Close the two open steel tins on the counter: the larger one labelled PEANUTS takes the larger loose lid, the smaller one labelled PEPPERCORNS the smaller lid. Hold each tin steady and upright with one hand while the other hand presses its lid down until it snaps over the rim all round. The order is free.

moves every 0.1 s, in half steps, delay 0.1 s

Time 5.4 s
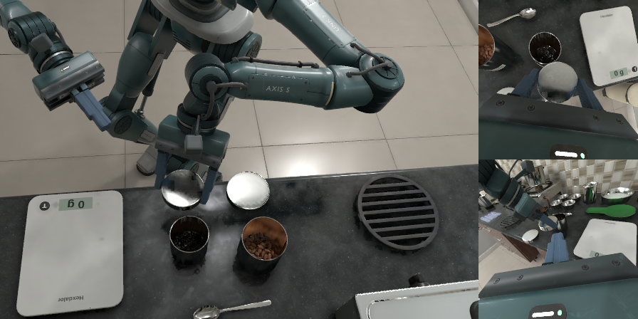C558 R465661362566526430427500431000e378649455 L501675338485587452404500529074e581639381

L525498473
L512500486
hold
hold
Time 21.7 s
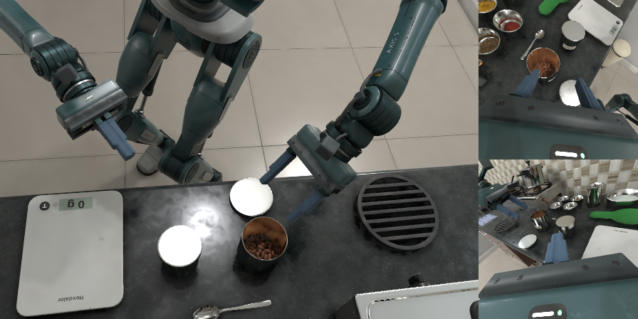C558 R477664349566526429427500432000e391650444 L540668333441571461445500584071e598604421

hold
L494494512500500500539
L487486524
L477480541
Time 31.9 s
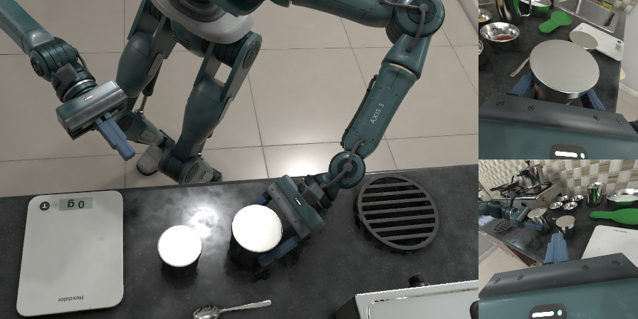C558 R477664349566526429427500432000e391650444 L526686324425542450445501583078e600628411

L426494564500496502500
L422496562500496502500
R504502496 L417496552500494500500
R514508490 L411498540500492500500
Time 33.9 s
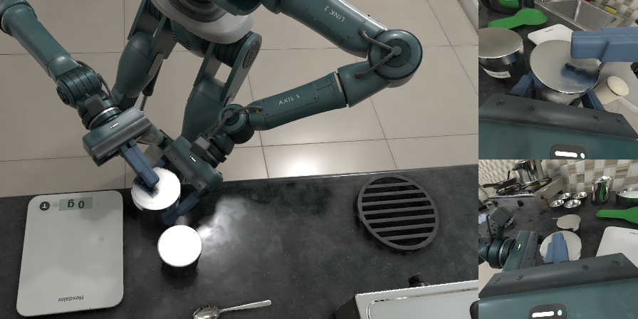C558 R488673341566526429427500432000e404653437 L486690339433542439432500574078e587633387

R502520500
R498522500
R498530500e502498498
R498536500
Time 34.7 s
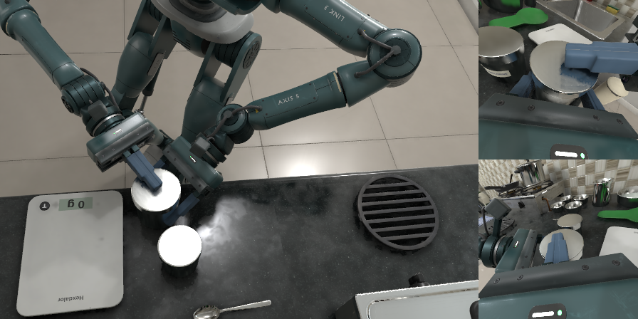C558 R489674341567520429427500431000e405653437 L486690339434543438432499573078e587633387

R496528500
R494514500
R494490502
R492462506506500504540 L500498502
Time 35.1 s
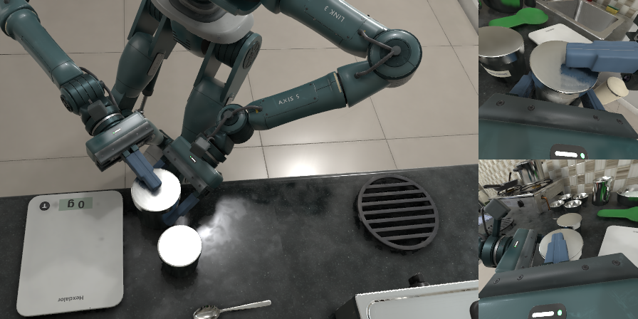C558 R488674341567523429427500432000e404653437 L486690339434543438432499573078e587633387

R477440523502500502540 L502488502
R459442545502500502540 L508476502
R444452559500500500540e429494542 L526474507500504500500
R442462560500500500540 L550480513500510500500
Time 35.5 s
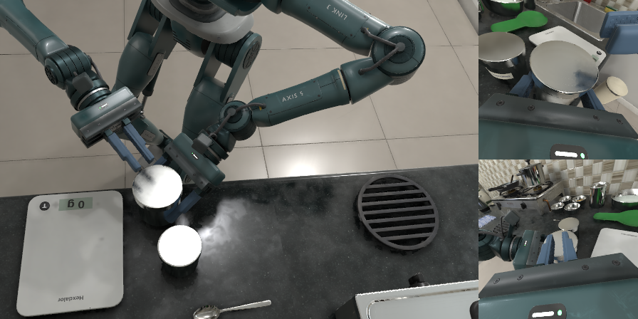C558 R482663348566526429427500432021e397653441 L487687339433543439433500574078e589633389

R449472555500500500540 L570488514500514500500
R457478547500500500540 L582492506500514500500
R469484533500498500540 L584498488500512500500
R481490522500498500540 L581500470500508500500
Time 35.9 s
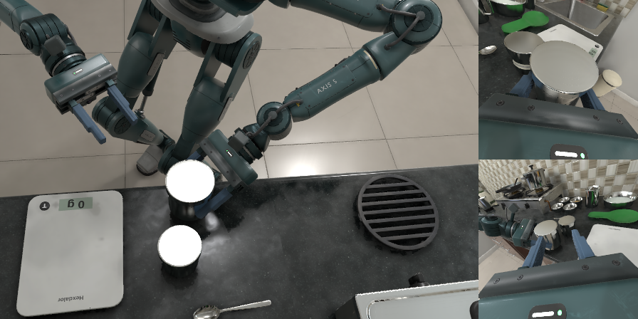C558 R471657359566526429427500432057e384652451 L503685341428543446440500580078e598630406

R492496510500500500540 L575502456500506500500
R498500504500500500540 L569504450500506500500
L568502444
L564502442500502500500
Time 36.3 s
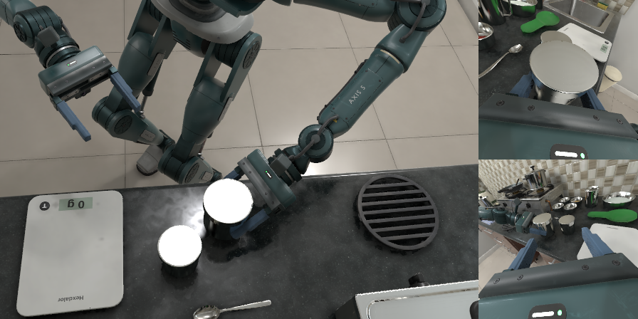C558 R469656361566526429427500432093e381651453 L519685331425542449444500583078e601628412

L557502447
L549504455
L535510469500502500500
L521518481
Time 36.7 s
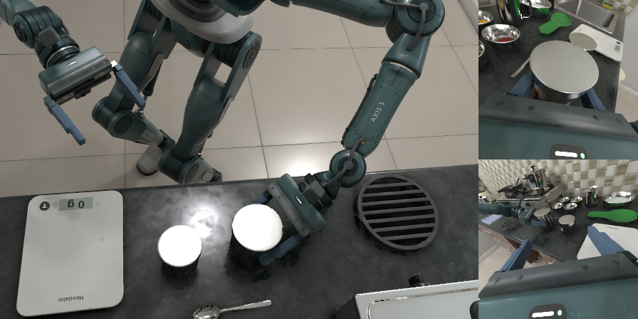C558 R469657361566526429427500432110e381651453 L531686320424542450445500584078e600629409

L508520490
L502520496500500500530
L500514500
hold
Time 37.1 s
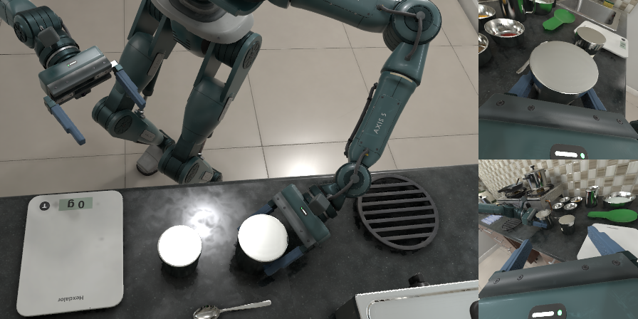C558 R469656361566526429427500432110e381651453 L532690318424542451446500584085e599631406

hold
hold
hold
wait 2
L508492506
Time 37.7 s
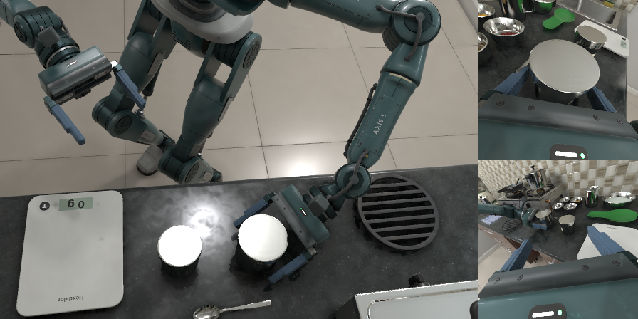C558 R469657361566526429427500432110e381651453 L532690318424542451446500584108e599631406

L516482510
L526470517
L535460523
L547450531500500498500
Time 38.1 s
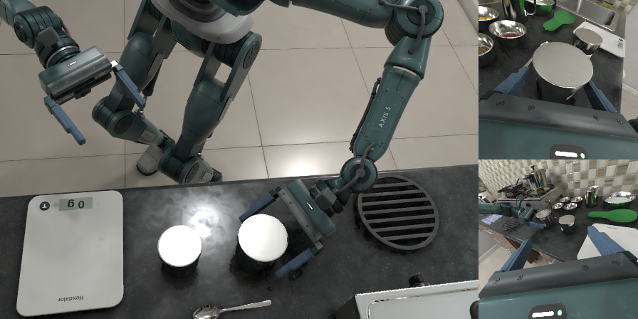C558 R469657361566526429427500432110e381651453 L536687320424542451446500584108e600629410

L555442535502500496500
L557436536506500492500
L553438533508500488500
L545448529510500486500
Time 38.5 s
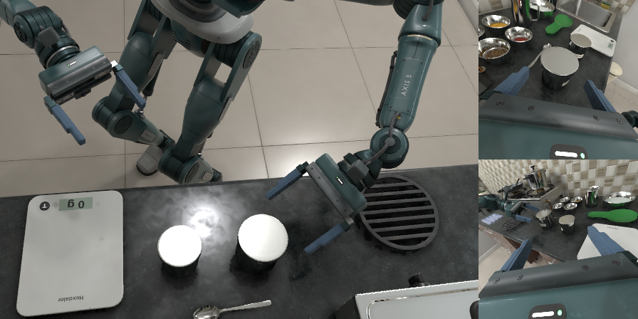C558 R469657361566526429427500432110e381651453 L547674328425546452446500584108e603621422

L537458523510500486500
L528470517506500490500
L518480510504500494500
L508492504
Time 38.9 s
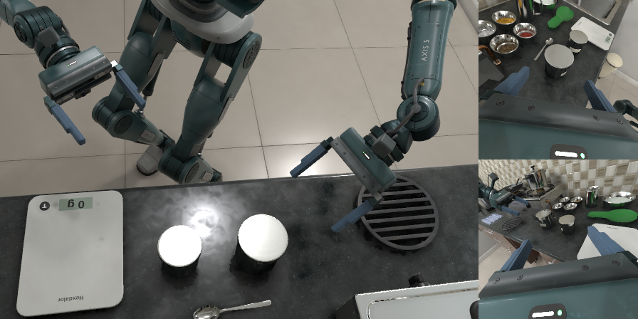C558 R469657361566526429427500432110e381651453 L555665333430556455446500584108e601610429

hold
L500500500500500500500
hold
hold
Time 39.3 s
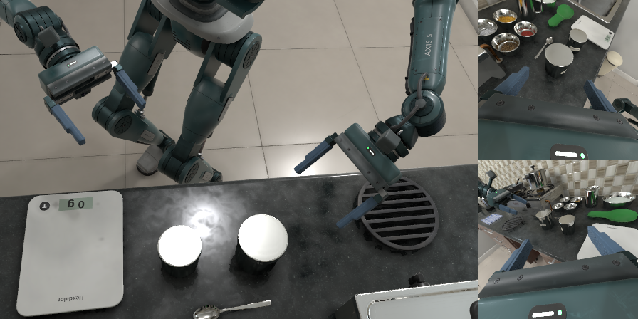C558 R469657361566526429427500432110e381651453 L556664334431557456446500584108e601609429

hold
hold
hold
hold
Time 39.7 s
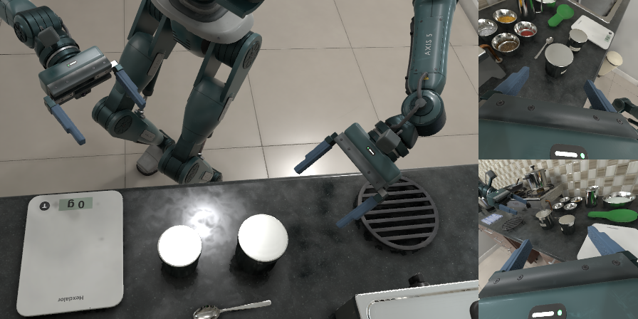C558 R469657361566526429427500432110e381651453 L556664334431557456446500584108e601609429

hold
hold
hold
hold
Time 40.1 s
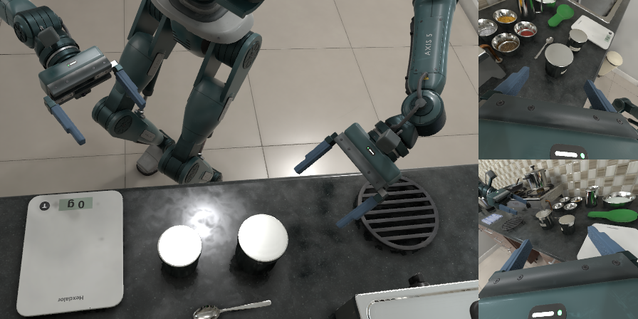C558 R469657361566526429427500432110e381651453 L556664334431557456446500584108e601609429

done
